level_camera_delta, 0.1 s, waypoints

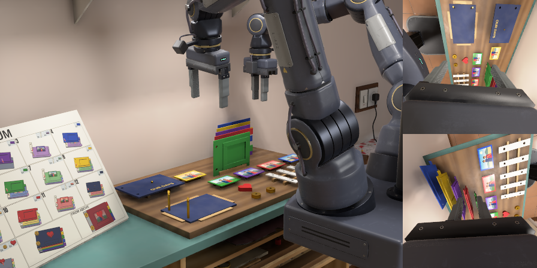R 179 289 1673, 0 100 1, 57 1 -82, 30. L 15 225 1301, 2 99 16, -64 -11 76, 96. Base. Camera 519, 0 24 97, 100 2 0

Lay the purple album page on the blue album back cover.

R430550505501483501490 L440530460508566512500 B500500500
